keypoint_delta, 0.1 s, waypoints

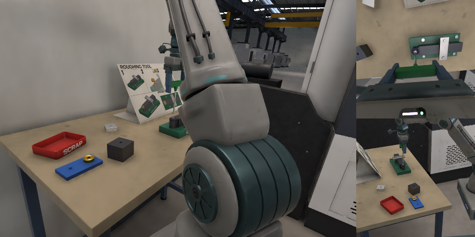R 1 137 774, 0 100 1, 59 -1 81, 83. Base. Camera 338, 2 32 95, 100 -8 0

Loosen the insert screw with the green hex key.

R498507501505499508493499492 B500500500
